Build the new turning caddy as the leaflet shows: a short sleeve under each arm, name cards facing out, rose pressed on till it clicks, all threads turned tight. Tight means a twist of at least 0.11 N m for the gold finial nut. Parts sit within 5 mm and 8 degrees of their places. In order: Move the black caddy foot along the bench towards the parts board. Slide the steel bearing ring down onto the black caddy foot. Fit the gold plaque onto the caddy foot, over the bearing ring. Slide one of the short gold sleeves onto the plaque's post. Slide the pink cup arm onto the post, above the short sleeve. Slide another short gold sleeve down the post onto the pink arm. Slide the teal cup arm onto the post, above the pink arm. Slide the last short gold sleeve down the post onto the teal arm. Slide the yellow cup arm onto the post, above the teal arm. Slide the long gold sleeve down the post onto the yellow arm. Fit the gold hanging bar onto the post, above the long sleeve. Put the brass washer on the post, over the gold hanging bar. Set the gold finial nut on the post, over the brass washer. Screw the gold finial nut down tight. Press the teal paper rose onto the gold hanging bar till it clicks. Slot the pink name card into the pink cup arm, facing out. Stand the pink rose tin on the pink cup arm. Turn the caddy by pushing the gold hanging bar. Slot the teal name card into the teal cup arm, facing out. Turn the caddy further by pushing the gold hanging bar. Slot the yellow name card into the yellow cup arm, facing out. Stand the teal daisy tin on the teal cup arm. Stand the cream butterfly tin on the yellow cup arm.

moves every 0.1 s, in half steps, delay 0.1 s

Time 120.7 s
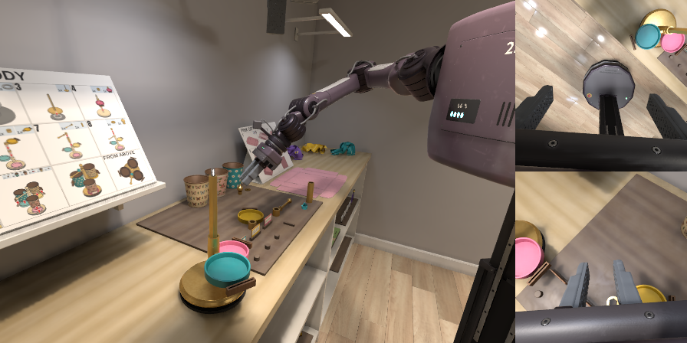C517 R492566438436574482473500596028e594484492 L507484321500600500489500599110e581420296

R541572527
R534576522501498502500
R520568514
R509556504500498500500
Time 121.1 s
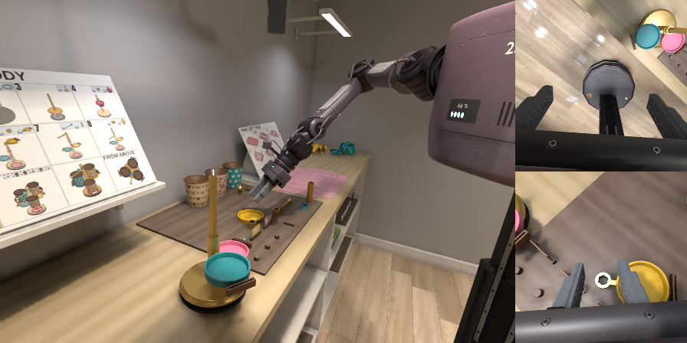C517 R501584445436574481471499596038e595483493 L507484321500600500489500599110e581420296

R506540499
R505522497
R503508498
hold
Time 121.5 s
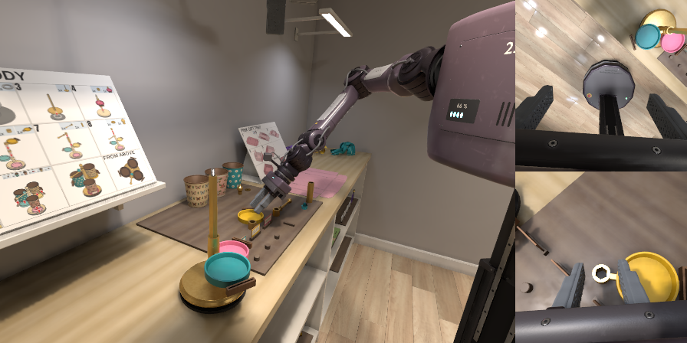C517 R502592445436574480470500595038e592488492 L507484321500600500489500599110e581420296

R502498499
hold
hold
hold
R501500497500498500500
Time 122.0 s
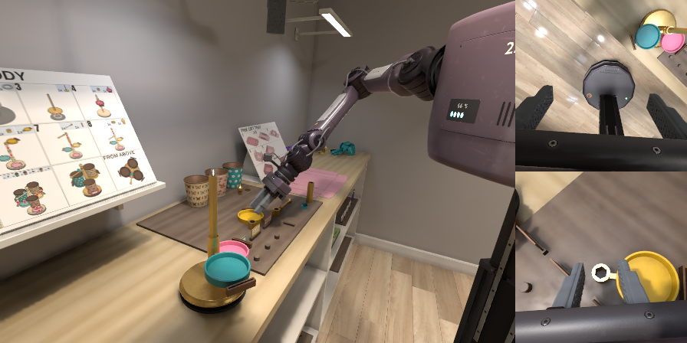C517 R502592445436574480470500595038e592489492 L507484321500600500489500599110e581420296

R501506497500494500500
R498514497498488501500
R496522493498484501500
R495530491500484500500
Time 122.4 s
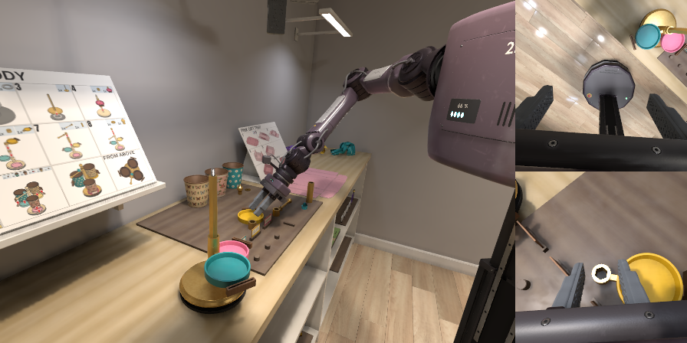C517 R501595445437574476464500593038e591490492 L507484321500600500489500599110e581420296

R495534491500488500500
R497528495
R498520497
hold
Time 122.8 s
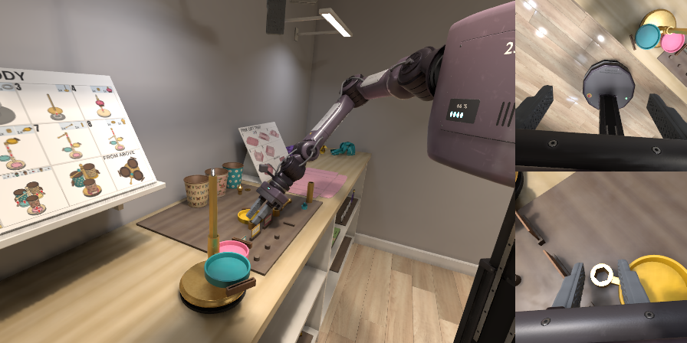C517 R499602444439574471458500591038e589496491 L507484321500600500489500599110e581420296

R502500499
hold
hold
R502498499500500500462
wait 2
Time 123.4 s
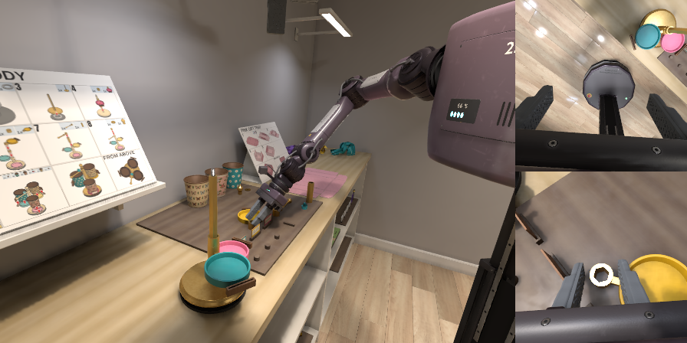C517 R499603444439574471458500591038e588497491 L507484321500600500489500599110e581420296

hold
hold
hold
R502496496
R502486496
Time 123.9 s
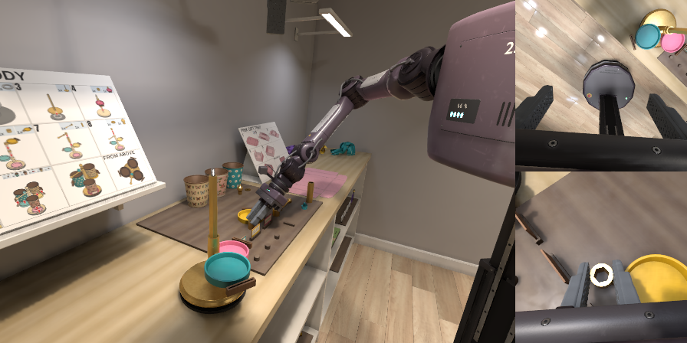C517 R499603444439574471458501591026e588497491 L507484321500600500489500599110e581420296

R502474499
R501452497501498502500
R498434489500492500500
R496430477502484499500
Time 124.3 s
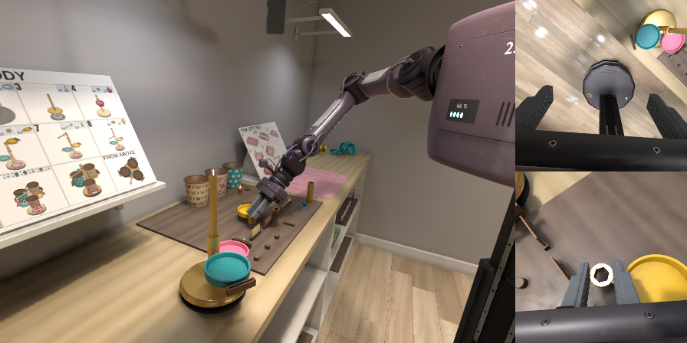C517 R499595443439574471457500590026e590493492 L507484321500600500489500599110e581420296

R492434463502474499500
R487440454500468500500
R485446451498464501500
R485448451500464500500
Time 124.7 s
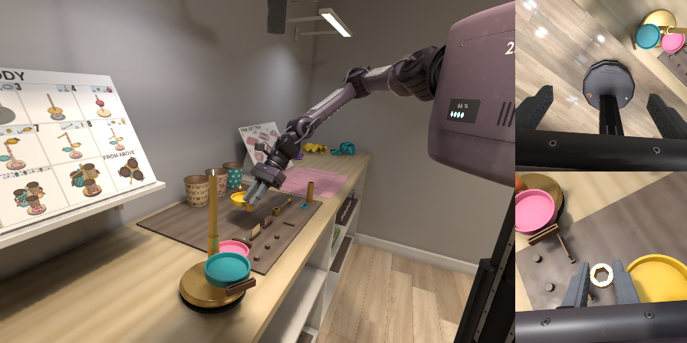C517 R496581435447574459439500579026e591488492 L507484321500600500489500599110e581420296

R488448452500464500500
R490448450500464500500
R490448450500464500500
R490446450500464500500
